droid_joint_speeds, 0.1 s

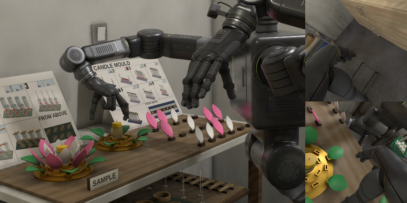R joints 98 35 -103 67 128 -110 -131, 452 -240 139, -3 2 -100, -97 25 3, 96, tips 15 -12 123, 24 106 124, 6 104 125, -10 40 66, -21 39 60. L joints 66 119 -28 137 97 -86 56, 243 424 316, 0 0 -100, -87 -50 0, 96, tips 15 12 123, 21 -106 124, 4 -106 125, -13 -107 122, -28 -104 102. Torso joints 315. Base. Camera 436 1410 504, -8 -98 -19, -100 8 -3

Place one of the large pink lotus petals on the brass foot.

[0.01, 0.01, 0.00, 0.00, 0.00, -0.02, -0.01, 0.00, 0.000, 0.000, 0.000, 0.000, 0.000, 0.000, 0.000, 0.000, 0.000, 0.000, 0.000, 0.000, 0.000, 0.000, 0.000, 0.00, 0.00, 0.00, 0.00, 0.00, 0.00, 0.00, 0.00, 0.000, 0.000, 0.000, 0.000, 0.000, 0.000, 0.000, 0.000, 0.000, 0.000, 0.000, 0.000, 0.000, 0.000, 0.000, 0.000, 0.000, 0.000, 0.00]
